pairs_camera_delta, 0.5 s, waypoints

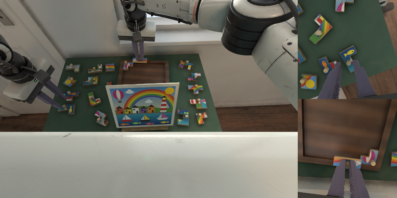R -42 -190 607, 0 36 93, -100 -5 2, 10. L -340 9 516, -1 46 89, -20 87 -45, 27. Base. Head 0 62. Camera 522, 0 -47 -88

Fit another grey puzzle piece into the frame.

R: position x=-1 y=+7 z=+18 rotation rx=-0.1 ry=-0.2 rz=-0.4 grip=-10 | L: position x=-3 y=+9 z=+14 rotation rx=-0.3 ry=-0.3 rz=-0.4 | base forward=+0 left=+0 turn_left=+0.0 | head pan=-0.1 tilt=-0.1
